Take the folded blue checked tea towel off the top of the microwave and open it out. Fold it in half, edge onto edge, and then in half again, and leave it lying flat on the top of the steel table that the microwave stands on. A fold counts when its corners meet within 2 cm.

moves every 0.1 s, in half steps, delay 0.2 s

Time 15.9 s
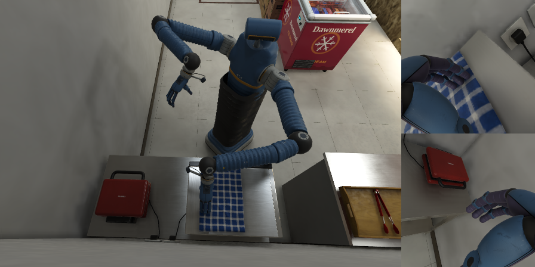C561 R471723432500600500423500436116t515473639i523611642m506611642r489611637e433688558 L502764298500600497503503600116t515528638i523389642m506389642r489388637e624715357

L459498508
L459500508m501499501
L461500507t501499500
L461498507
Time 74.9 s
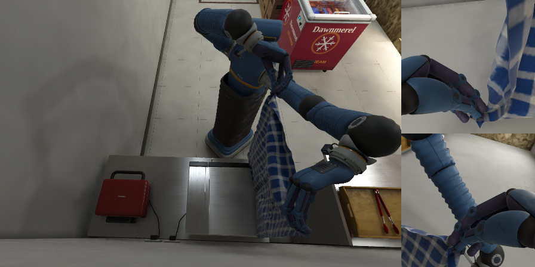C561 R555617354509551415599487502000t513537644i525538641m507549645r490541638e504649501 L552617258485562423598521498000t512465644i522461641m507451644r490458638e621668377

R434548507517498504500 L439550508510504497500e459516495
R434556505514500502500 L434554507510502497500e455514496
R432556507512500502500 L433556509510502497500e457520494
R432560507512500502500 L433562509510502497500
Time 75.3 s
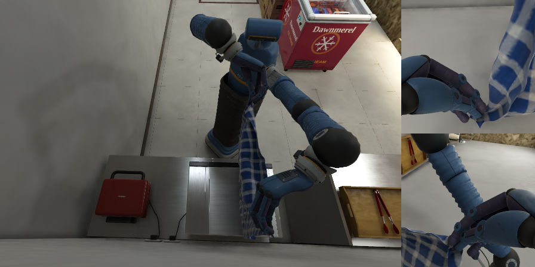C561 R540628354509563423599489502000t513537644i525538641m507549645r490541638e500653498 L537628258485567428598519497000t512465644i522461641m507451644r490458638e615672375

R436558507512500502500 L436558507510504499500
R438558506512500500500 L440560506510504499500
R440558506510500501500 L440558506508502497500
R438560504510500503500 L438558506506502497500
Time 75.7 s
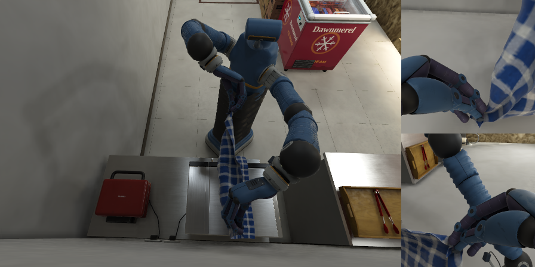C561 R525642355508570429600490501000t513537644i525538641m507549645r490541638e491658499 L522642259485573433598517497000t512465644i522461641m507451644r490458638e608676374

R436558507510500503500 L437560509506502499500
R436560507510500501500 L437560509506500499500
R436558507510500501500 L437560509504500499500
R434558507510500501500 L437558511504502499500
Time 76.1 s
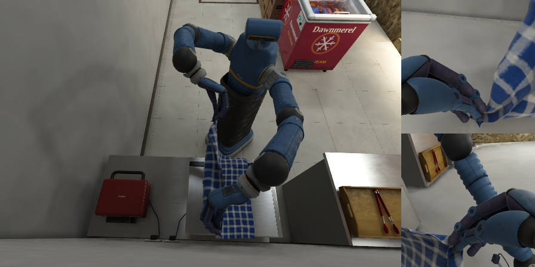C561 R513654355507575434600491501000t512537644i525538641m507549645r490541638e484664499 L510654259485576437599516496000t511465644i522461641m507451644r490458638e601682372

R436558505510500501500 L441558508504502499500e448522505
R438560506508500501500 L439560508
R440560506506500503500e491534481 L439560508502500500500
R440560506506500501500e491534481 L441562508
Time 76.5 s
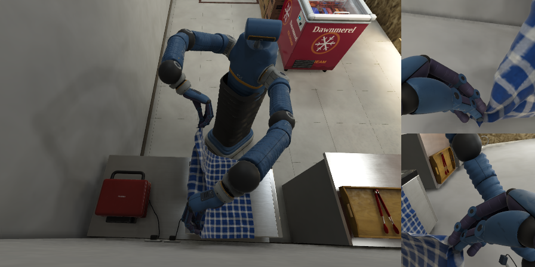C561 R497670355507580440600491500000t512537644i525538641m507549645r490541638e477671498 L494670259486578440599515496000t511465644i522461641m507451644r490458638e594688371

R444556506506500501500e491540479 L445556510
R450546507504502501500 L455548508500502500500
R465536507 L467534509
R483516506502500500500 L485518508
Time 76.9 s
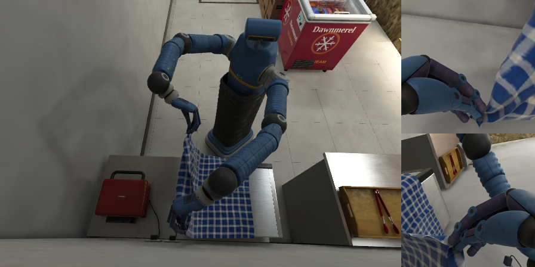C561 R486682355507582443600492500000t512537644i525538641m507549645r490541638e472677498 L483682260486579440599515496000t511465644i522461641m507451644r490458638e587693371

R497504506
R505496505
hold
hold
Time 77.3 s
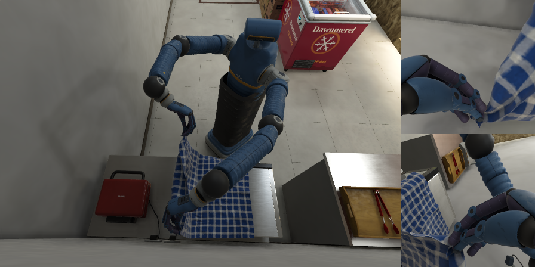C561 R481687356506583445600492500000t512537644i525538641m507549645r490541638e470680498 L478687260486579441599515496000t511465644i522461641m507451644r490458638e584696371

hold
R499498504
R498498502 L501496508
hold
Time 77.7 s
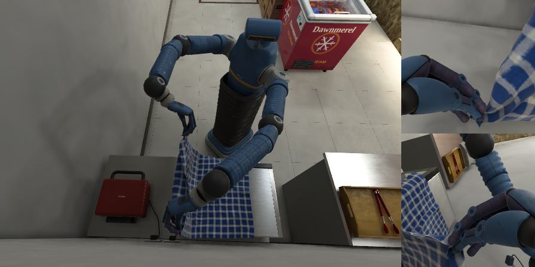C561 R481687356506583445600492500000t512537644i525538641m507549645r490541638e470680498 L478687260485579441599515496000t511465644i522461641m507451644r490458638e584696371

hold
hold
hold
hold
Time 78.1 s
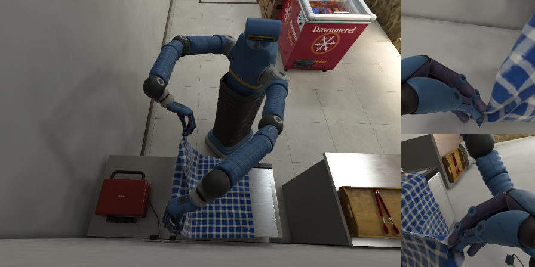C561 R481687355506583445600492500000t512537644i525538641m507549645r490541638e470680497 L478687260485579441599515496000t511465644i522461641m507451644r490458638e584696371

hold
L503496508
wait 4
R485512506 L485512508
R467530507502500502500 L467530509496498503500
R448546507 L451544509
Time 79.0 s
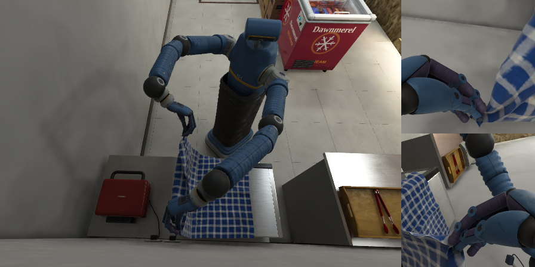C561 R481687355506583445600492500000t512537644i525538641m507549645r490541638e470680497 L478687260485579441599515496000t511465644i522461641m507451644r490458638e584696371

R448550507504500499500 L452548504496500503500
R467544509506500499500 L468540504498500502500
R497528508506500501500 L500528502502500500500
R541504507504500501500 L541500505508502497500
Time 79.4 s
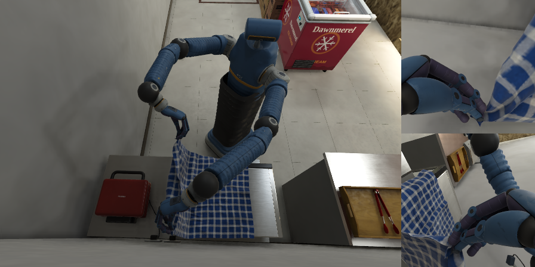C561 R472697356506584446600493500000t512537644i525538641m507549645r490541638e467686497 L469696260485578439599516496000t511465644i522461641m507451644r490458638e579701371

R570484507504502501500 L573482504511502494500
R582482507504502501500 L585480503513502494500
R581494505506500501500 L581492503513502492500e518490496
R573510504506498499500e513514478 L575508502513502492500e523496491
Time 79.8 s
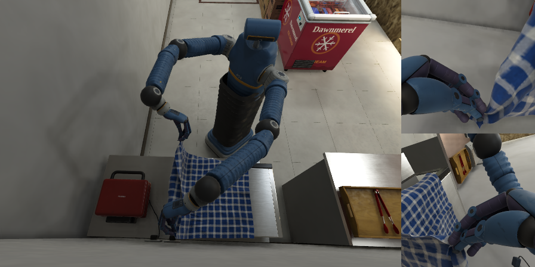C561 R475700356506586449600493499000t512537644i525538641m507549645r490541638e467685497 L472700259486580442599515496000t511465644i522461641m507451644r490458638e584702369

R571522502506500499500e509520479 L571516501515502494500
R569528503506500499500e511512480 L568526499513502494500
R571530504506500501500e515508480 L569530501511502494500
R569536505506500501500e515510478 L571534500510502497500
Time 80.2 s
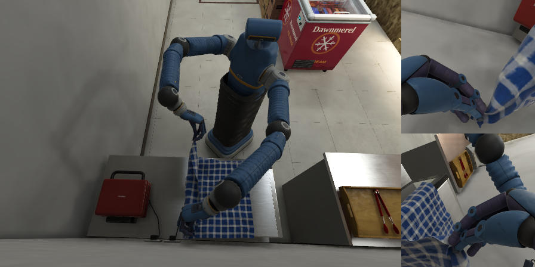C561 R494702356505588454600494498000t512537644i525538641m507549645r490541638e468684497 L491701258489587452599510496000t511465644i522461641m507451644r490458638e595702365

R567540505506500499500 L567540503508500499500
R553536505506498499500 L555536503506500499500
R539530505 L539526503504500499500
R517516506502500500500 L517512504
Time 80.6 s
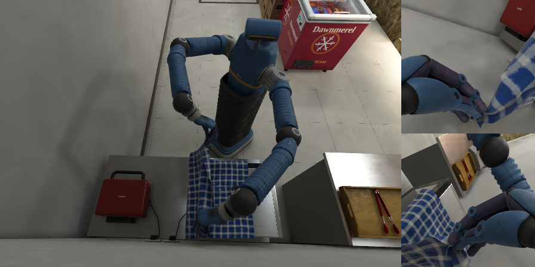C561 R509710356504591458600495498000t512537644i525538641m507549645r490541638e469683496 L506710258491590458600507496000t511465644i522461641m507451644r490458638e610708360

L503502506502500500500
R497494506
R501494506
L505494505
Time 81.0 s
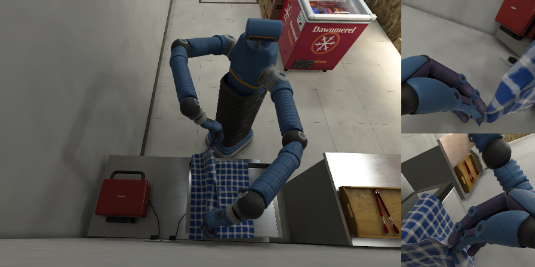C561 R514715356504592460600495498000t512537644i525538641m507549645r490541638e469684495 L511714257492591460600507496000t511465644i522461641m507451644r490458638e615711359

hold
R504496501
R505496503
hold
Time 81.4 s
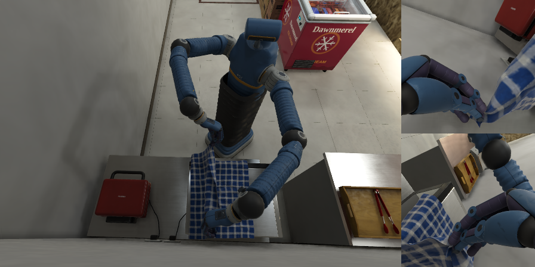C561 R514715357504592460600495498000t512537644i525538641m507549645r490541638e470684495 L511714258492591460600507496000t511465644i522461641m507451644r490458638e616711359

hold
hold
hold
hold
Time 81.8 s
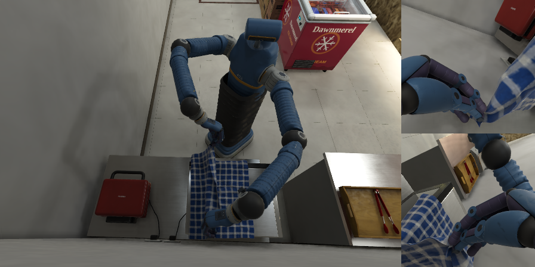C561 R514715356504592460600495498000t512537644i525538641m507549645r490541638e470684495 L511714258492591460600507496000t511465644i522461641m507451644r490458638e615711359

hold
hold
R503496504 L503498504
R517496504502500500500 L515506504
R531496504504500499500e521514473 L527518504
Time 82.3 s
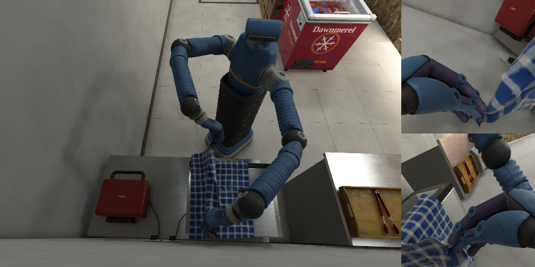C561 R514715356504592460600495498000t512537644i525538641m507549645r490541638e470684495 L511714258492591460600507496000t511465644i522461641m507451644r490458638e615711359

R541500503504500501500e520524467 L536524501
R540506501504500501500e520524469 L536526501502500500500
R537512503504500501500 L534528501
R531518504504500499500 L531528504504500499500
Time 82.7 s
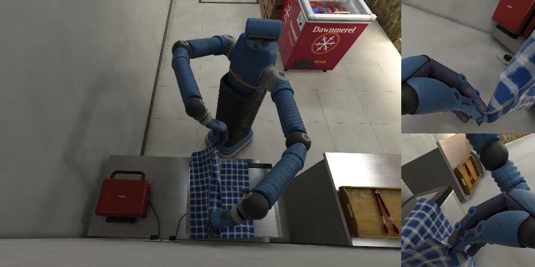C561 R521715356504593463600495498000t512537644i525538641m507549645r490541638e472685493 L517719257492591460600507496000t511465644i522461641m507451644r490458638e622714357

R527520506504500499500 L531524504504500499500
R525520507504500499500 L525518505504500499500
R517512506 L516510502
R506502503
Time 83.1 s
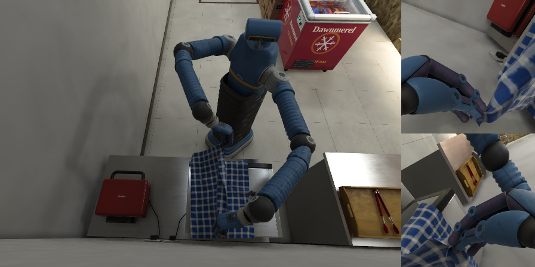C561 R527720356504594466600495498000t512537644i525538641m507549645r490541638e473686490 L523726257492592462600507496000t511465644i522461641m507451644r490458638e629718356

hold
hold
hold
hold
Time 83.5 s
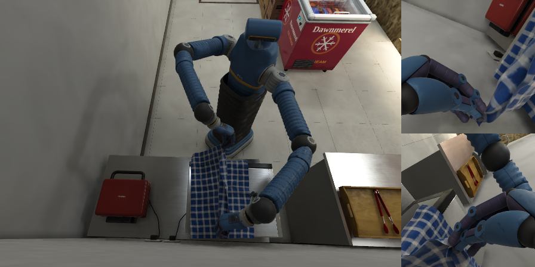C561 R529721356504594466600495498000t512537644i525538641m507549645r490541638e474687490 L525727257492593463600507496000t511465644i522461641m507451644r490458638e631720356

L501494506
R499496506
L501494506
R499496504
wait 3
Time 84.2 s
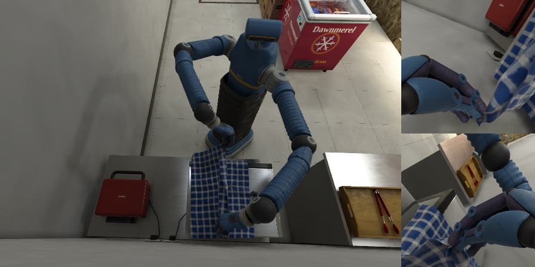C561 R528721356504594466600495498000t512537644i525538641m507549645r490541638e474687490 L525727257492593463600507496000t511465644i522461641m507451644r490458638e631720356

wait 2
R512490502 L506506503
R526484498 L512516500
R534480495 L518520498
R532482498 L518516498e502508498
R518486502 L510510501
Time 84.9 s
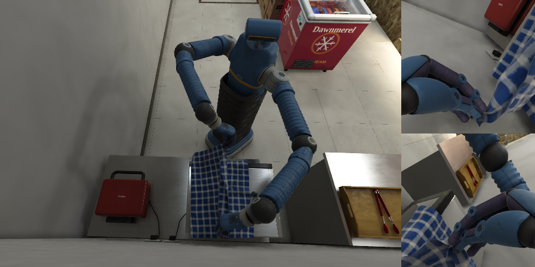C561 R530721356504594466600495498000t512537644i525538641m507549645r490541638e475686489 L526728257493593463600507496000t511465644i522461641m507451644r490458638e632721356

hold
hold
hold
hold
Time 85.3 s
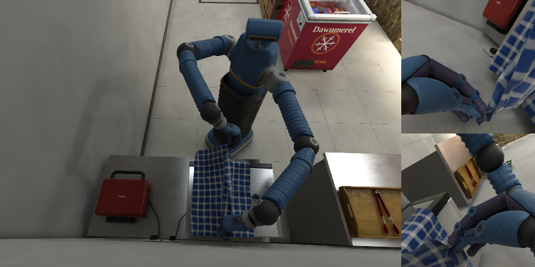C561 R535718355504594466600496498000t512537644i525538641m507549645r490541638e478685488 L528732255492593463600507496000t511465644i522461641m507451644r490458638e635722356

R505496503
hold
hold
hold
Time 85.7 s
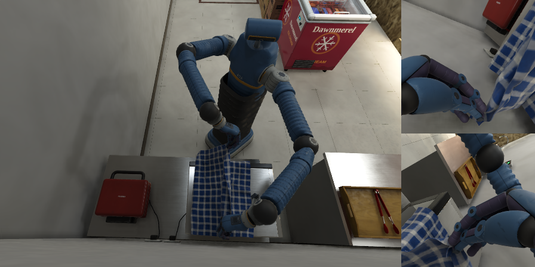C561 R535718355504594466600495498000t512537644i525538641m507549645r490541638e478685487 L528732256492593463600507496000t511465644i522461641m507451644r490458638e635722356

hold
hold
hold
hold
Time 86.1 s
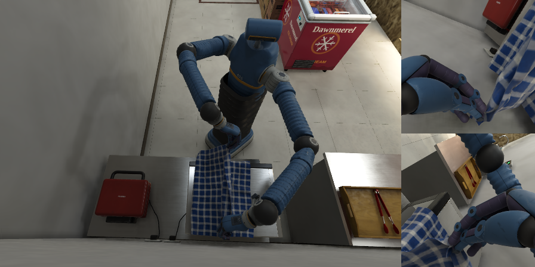C561 R535718355504594466600495498000t512537644i525538641m507549645r490541638e478685487 L528732256492593463600507496000t511465644i522461641m507451644r490458638e635722356

hold
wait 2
R513518506502500500500 L513506504502500500500
R525538507504500501500 L527518504504500497500
R535550505506500501500 L537526503506500497500
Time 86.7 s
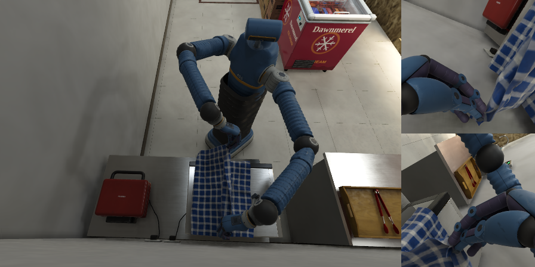C561 R535718355504594466600495498000t512537644i525538641m507549645r490541638e478685487 L528732256492593463600507496000t511465644i522461641m507451644r490458638e635722356

R537552507508500501500 L539528505508500499500
R537554507508500501500e512546468 L539530505508500499500
R537554507506500501500e510554466 L539530505508500499500
R535554507506500499500 L537530505508500499500
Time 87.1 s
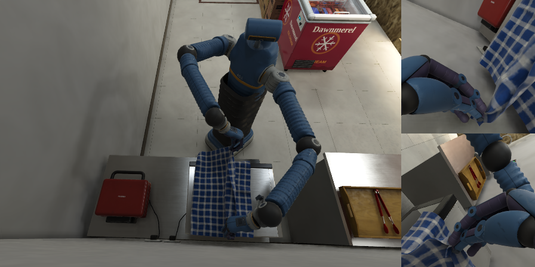C561 R542729355503596471600496498000t512537644i525538641m507549645r490541638e479688485 L535738256494594467600506496000t511465644i522461641m507451644r490458638e640725356

R535554507506500499500 L537532505506500499500
R535554507506500501500e520538469 L541534505506500499500
R537554507504500501500e516554466 L541536505506500499500
R537554507504500501500e517554465 L541536505506500499500
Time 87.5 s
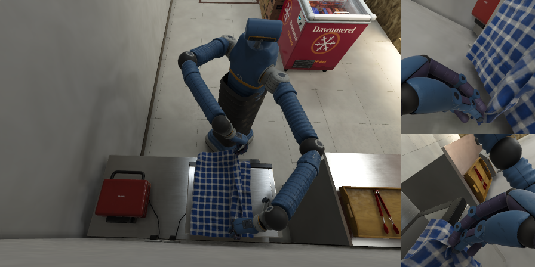C561 R549740356503597475600496498000t512537644i525538641m507549645r490541638e480695481 L542745256494596472600505497000t511465644i522461641m507451644r490458638e646729356

R535554505506500499500 L537538505506502497500
R531546504504500499500 L535534503
R525540505504500501500 L529526504504500499500
R517522506 L517512504
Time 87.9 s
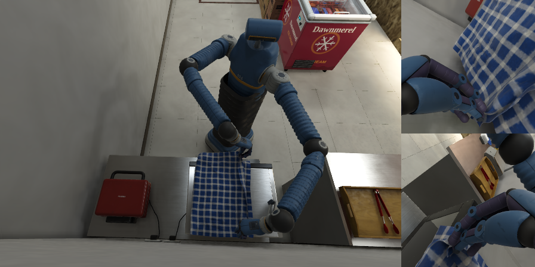C561 R557754357502598480600497498000t512537644i525538641m507549645r490541638e481703477 L552755256495597476600504497000t511465644i522461641m507451644r490458638e653733357

L507500505
hold
hold
hold
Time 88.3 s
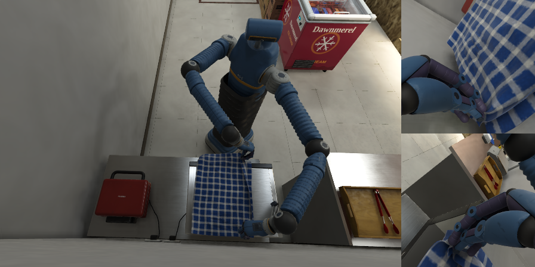C561 R561760357502598482600498498000t512537644i525538641m507549645r490541638e482705475 L556760256495597478600504497000t511465644i522461641m507451644r490458638e656734357

R501496504
hold
hold
R503504504t505531494i493489494m498484492r500501500 L503498504t506469494i496512493r500499500
R503510504t504518498i496497497m498492494r500506500e508534485 L503500504t505484498i499501497m499504496r499492501e492498499
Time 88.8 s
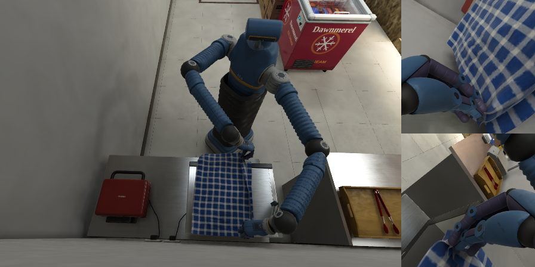C561 R561760357502598482600498498000t512537644i525538641m507549645r490541638e482705475 L556760256496597478600504497000t511465644i522461641m507451644r490458638e656734358

R505512505t503499501i499512502m499504497r500512500e506544483 L505500503t504506501i504480503m499490498r499480501
R505512505t503488501i499517502m499509497r500517501e508538485 Lt505518501i502477501m500488498r500477500
R506508503t504484501i500518501m500508497r500513500 Lt505523500i500481500m500485498
R510502503t503485500i498514500 L503494506t501516499i499487499m500489500r501492499
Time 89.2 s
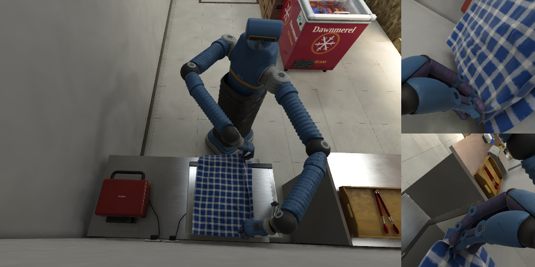C561 R561762357502598481600498498000t512538644i524541641m506552645r490547637e481709474 L556760256496597478600504497000t511463644i522456641m506448643r489450638e657734358

R517498504t500495500i499506500m500502500 L507488505t500505500i500494500m500494501
R523498505t499500500 L513482504m500499501
R527498504i500498500 L517478506
R531498504 L519474507
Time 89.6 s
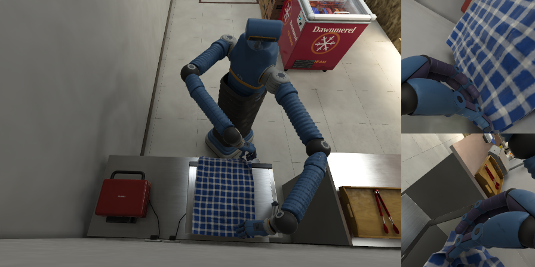C561 R564764357502598482600498498023t516522644i522561642m506560642r490560637e482711473 L557760256496597478600504497034t516483644i523434642m506433642r490433637e657734358

R535496503t500501500 L523466509
R535492505 L528460512
R533486506 L528458525
R529478508 L521460537
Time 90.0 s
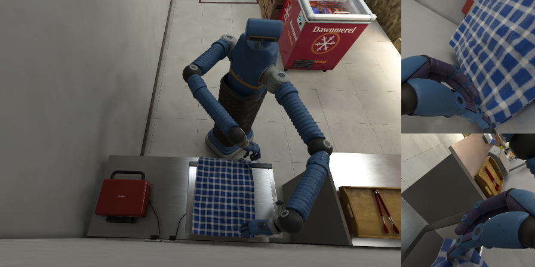C561 R569764357502598482600498498021t515523645i523559642m506559642r490560637e486710471 L560756257496597478600504496035t515484645i523433642m506433642r490433637e660733358

R524464513 L517464548
R516452516 L514470557
R505444522 L510476561
R494442527 L508482561e536498511
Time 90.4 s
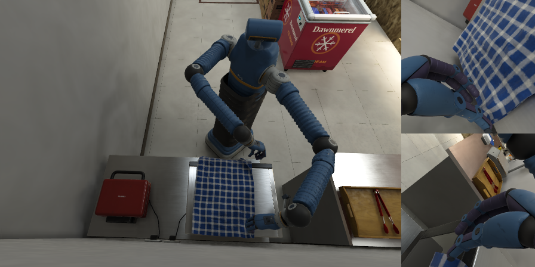C561 R576761357501598482600498498020t515524645i523559642m506559642r490560637e488707471 L566749262495597478600504497035t515484645i523433642m506433642r490433637e667732361

R488452530 L505488552
R487464526 L501492540
R492484517 L499500524
hold
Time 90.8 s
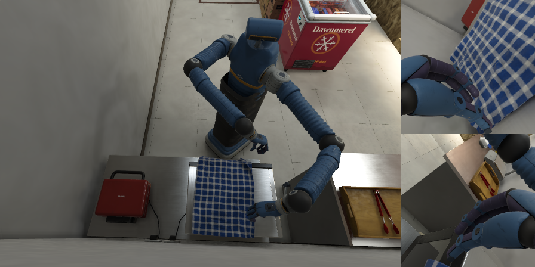C561 R576749362502598481600498498020t515524645i523559642m506559642r490560637e486700474 L568744275496597477600504497035t515484645i523433642m506433642r490433637e676732364

L500496502
hold
R498496502498500498500t500498500i500502500m500502500r500502500
R481496494493494493500t500494500i500506500m500505500r500505500 L501494506
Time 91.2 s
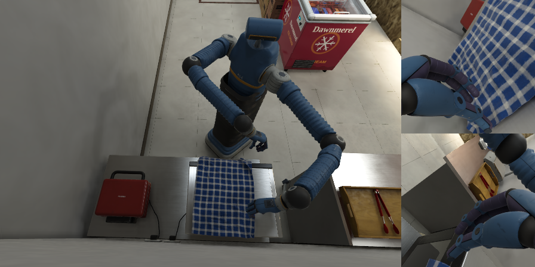C561 R575747364502598481600498498020t515524645i523559642m506559642r490560637e485699475 L568745278496597478600504497035t515484645i523433642m506433642r490433637e678732364

R459498483486488488500t500491500i500509500m500509500r500509500
R448502473482484484500t500489500i500511500m500510500r500510500
R449506467481484482500t500489499i500511500m500511500r500511500
R455512464481488482500t500488499i500511500m500511500r500511500
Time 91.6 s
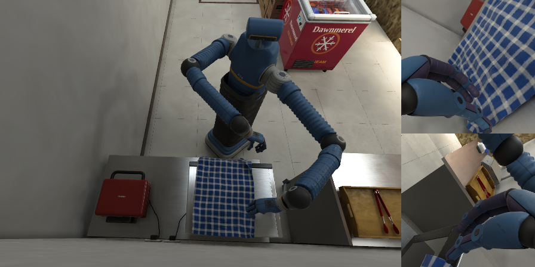C561 R571747361507597477600493502030t515519645i523564642m506564642r490565638e481704476 L568745278495597478600504497035t515484645i523433642m506433642r490433637e678732364

R463520463484492484500t500488498i500511500m500511500r500511500e502564486
R471530466486494486500t500490499i500509500m500509500r500509500e510554483
R478538471488496487500r500506500e512552482
R487534482491498493500e512542484
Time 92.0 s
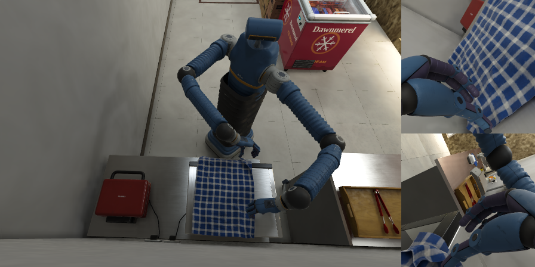C561 R562750352522591466597481513058t515505644i523578642m506578642r490579638e476718475 L568745277496597478600504497035t515484645i523433642m506433642r490433637e678733364

R499532494
R517518506
R530506512
R536500515
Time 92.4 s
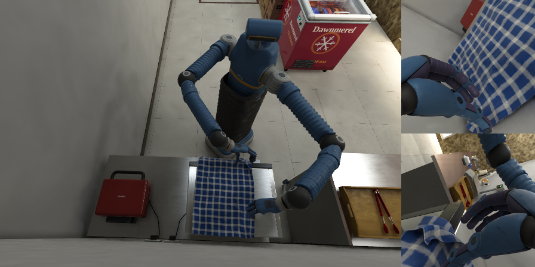C561 R559758347528588461596477516069t514499643i523584642m506583642r489585638e476726474 L568745277495597478600504497035t515484645i523433642m506433642r490433637e678733364

R537498517
R537502519
R533506522
R530508524
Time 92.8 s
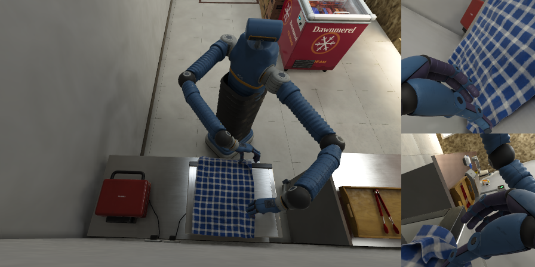C561 R566760349528588461596477516070t514499643i523584642m506583642r489585638e477725474 L568745278496597478600504497035t515484645i523433642m506433642r490433637e678733364

R526510527
R526514527
R528518525
R527522523
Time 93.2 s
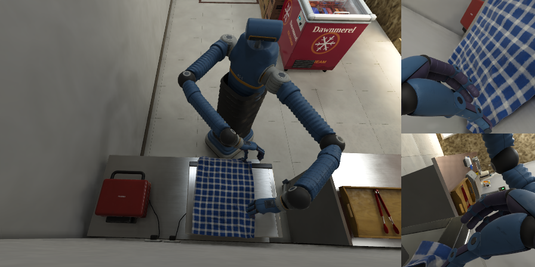C561 R573762353528588461596477516070t514499643i523584642m506583642r489585638e476725474 L568745278496597478600504497035t515484645i523433642m506433642r490433637e677733364

R527524521
R525522519
R524522517
R526522515e518532483
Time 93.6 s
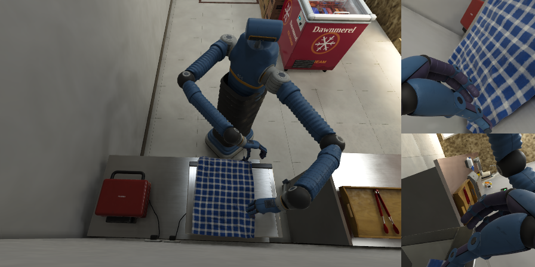C561 R578767357528588461596477516070t514499643i523584642m506583642r489585638e475726475 L568745278496597478600504497035t515484645i523433642m506433642r490433637e678733364

R530520514e520534483 Le496498499
R527508519
R522492525
R516482532
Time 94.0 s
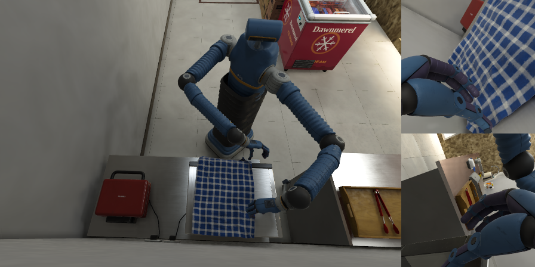C561 R585774360528588461596477516070t514499643i523584642m506583642r489585638e476730474 L568746278496597478600504497035t515484645i523433642m506433642r490433637e678733364

R510474531
R508470531
R508474529
R505482520
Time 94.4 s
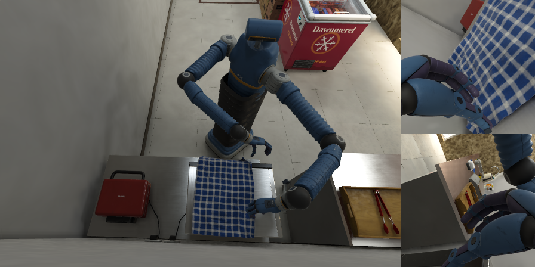C561 R588772365528588461596477516070t514499643i523584642m506583642r489585638e474727475 L568745278496597478600504497035t515484645i523433642m506433642r490433637e678732364

hold
R501496504
hold
R499494504
